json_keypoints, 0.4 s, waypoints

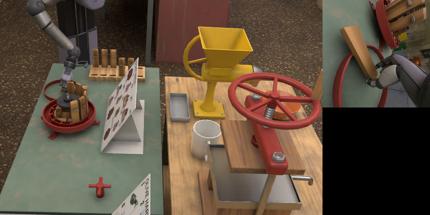R 345 -422 23, -19 -20 -96, 66 -75 2, 18, tips 13 17 105, 12 60 106, 5 37 58, -8 34 52. Base. Camera 1844 -1363 1225, -52 61 -60, 73 68 6
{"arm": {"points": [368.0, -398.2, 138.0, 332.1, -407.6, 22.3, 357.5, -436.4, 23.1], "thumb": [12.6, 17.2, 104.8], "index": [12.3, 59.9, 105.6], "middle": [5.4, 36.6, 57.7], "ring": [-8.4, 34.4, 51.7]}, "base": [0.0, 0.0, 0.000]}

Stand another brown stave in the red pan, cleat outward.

{"arm": {"points": [374.4, -392.5, 195.3, 351.4, -398.9, 77.1, 367.2, -416.9, 77.4], "thumb": [12.9, 23.3, 104.0], "index": [13.6, 54.8, 104.8], "middle": [5.3, 36.6, 57.6], "ring": [-8.4, 34.8, 51.3]}, "base": [-0.1, 0.1, -0.001]}
